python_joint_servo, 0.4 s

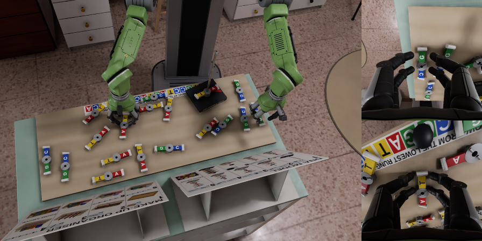R joints 16 21 13 51 150 99 50, 559 -332 27, 4 0 -100, 10 99 0, 30, tips 19 -23 146, 18 23 146, -18 22 147, -18 -22 147. L joints 0 20 31 31 149 102 -110, 579 194 54, -4 -1 -100, 20 -98 0, 31, tips 18 23 146, 18 -24 146, -18 -24 147, -18 24 147. Torso joints 835. Base. Camera 1161 -223 1063, -49 9 -87, 7 100 6
right.servo_j([0.280, 0.367, 0.220, 0.892, 2.624, 1.724, 0.865])
right.gripper.move(0.030)
right.move_thumb(0.019, -0.023, 0.146)
right.move_index(0.018, 0.023, 0.146)
right.move_middle(-0.018, 0.022, 0.147)
right.move_ring(-0.018, -0.022, 0.147)
left.servo_j([-0.002, 0.341, 0.548, 0.542, 2.604, 1.773, -1.920])
left.gripper.move(0.031)
left.move_thumb(0.018, 0.023, 0.146)
left.move_index(0.018, -0.024, 0.146)
left.move_middle(-0.018, -0.024, 0.147)
left.move_ring(-0.018, 0.024, 0.147)
torso.move(0.835)
base.move(0.000, 0.000, 0.000)

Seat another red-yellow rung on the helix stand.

right.servo_j([0.280, 0.367, 0.219, 0.891, 2.624, 1.721, 0.866])
right.gripper.move(0.018)
right.move_thumb(0.019, -0.017, 0.146)
right.move_index(0.018, 0.017, 0.146)
right.move_middle(-0.018, 0.018, 0.146)
right.move_ring(-0.018, -0.019, 0.146)
left.servo_j([-0.002, 0.343, 0.547, 0.541, 2.604, 1.772, -1.920])
left.move_index(0.018, -0.023, 0.146)
left.move_middle(-0.018, -0.023, 0.147)
